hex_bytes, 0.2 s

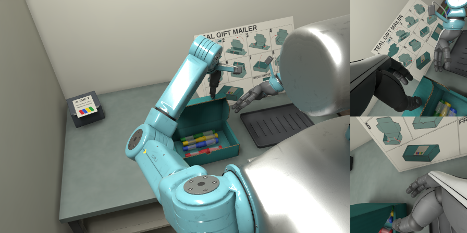R 181 722 837, -79 31 -53, -17 72 68, 66, tips 15 7 124, 21 87 125, 4 88 125. L 82 595 784, 0 100 0, -18 0 -98, 40, tips 15 -19 124, 21 -75 125, 4 -74 125. Base. Camera 1666, -5 67 74, 100 7 0

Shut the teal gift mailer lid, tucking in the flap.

80080080080080080050B8008008008008008008008008008909468C68257FA7FE940800800800800800800800800800800800800
